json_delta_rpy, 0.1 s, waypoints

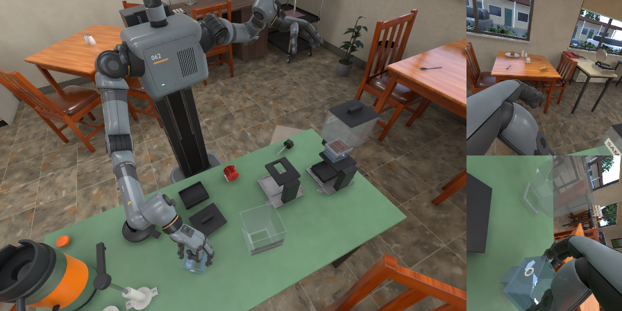R 695 -283 76, 35 -34 -87, 68 73 -2, 77, tips 17 1 124, 28 95 125, 6 94 125, -13 41 67. L 387 447 450, 74 -8 -67, -12 -99 -1, 96, tips 17 13 122, 29 -106 123, 6 -107 125, -18 -107 121. Base. Camera 974 -253 840, -57 32 -76, 55 83 -7

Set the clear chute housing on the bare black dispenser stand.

{"right": {"position": {"x": 2.7, "y": -1.0, "z": -7.3}, "rotation": {"roll": -0.7, "pitch": -0.7, "yaw": -0.1}, "grip": 0.72, "thumb": {"thumb_x": 0.0, "thumb_y": 5.0, "thumb_z": 0.0}, "index": {"index_x": 0.0, "index_y": -3.0, "index_z": 0.0}, "middle": {"middle_x": 0.0, "middle_y": -5.0, "middle_z": 0.0}, "ring": {"ring_x": 0.0, "ring_y": 0.0, "ring_z": 0.1}}, "left": {"position": {"x": -0.9, "y": 0.5, "z": -0.3}}}
